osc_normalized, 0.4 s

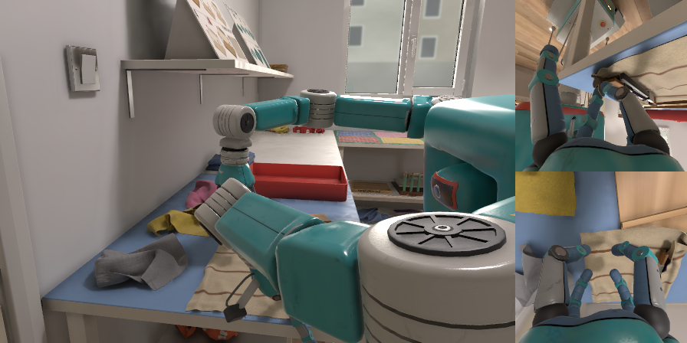R 550 -86 77, 1 0 -100, -67 74 0, 44, tips 0 -29 123, 29 0 123, 0 28 123, -28 0 123. L 396 140 39, -46 -40 -79, 87 -5 -48, 0, tips 0 8 126, 76 0 122, 0 -4 127, -75 0 122. Base. Camera 405 646 371, 12 -96 -24, -99 -13 0

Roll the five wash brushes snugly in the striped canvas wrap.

[0.000, 0.000, 0.000, 0.000, 0.000, 0.000, 0.31, 0.000, 0.000, 0.000, 0.000, 0.000, 0.000, 0.000, 0.000, 0.000, 0.000, 0.000, 0.000, 0.079, -0.001, -0.034, 0.025, 0.329, 0.002, 1.00, 0.000, 0.000, 0.000, 0.000, 0.000, 0.000, 0.000, 0.000, 0.000, 0.000, 0.000, 0.000, 0.000, 0.000, 0.000]
